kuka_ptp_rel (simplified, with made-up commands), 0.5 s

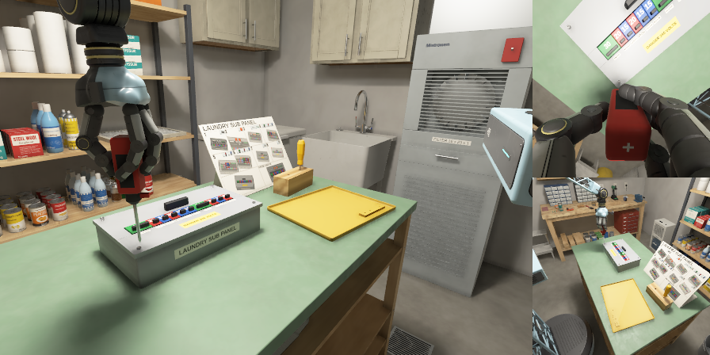R joints -48 53 -41 85 36 60 144, 757 281 268, -4 -4 -100, -83 -56 5, 35, tips 0 -26 174, 30 5 178, 0 32 177, -30 0 177. Torso joints 706. Camera 252 626 424, 47 -82 -31, -86 -50 1

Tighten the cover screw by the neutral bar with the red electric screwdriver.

PTP_REL {A1 7.46, A2 6.01, A3 0.82, A4 -15.28, A5 -0.43, A6 7.47, A7 1.22}
GRIP(20.1)
